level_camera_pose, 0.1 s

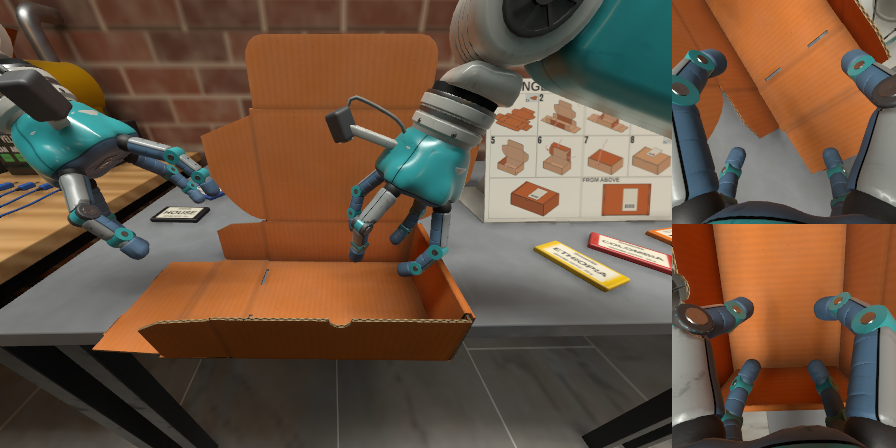R 51 162 209, -33 94 1, 71 24 67, 64, tips 0 -39 123, 38 0 123, 0 39 123, -39 0 123. L -191 134 223, 56 83 0, 8 -5 -100, 107, tips 0 60 123, 60 0 123, 0 -60 123, -61 0 123. Base. Head 0 33. Camera 1045, 0 54 84, 100 0 0
R513541302467594501571524567064t500500500i500500500m500500500r500500500 L452534306556583500508495400107t500500500i500500500m500500500r500500500 B500500500 E500500

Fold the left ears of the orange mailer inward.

R510552303465594501568524570065 L448538307565576497501495400108 E499500
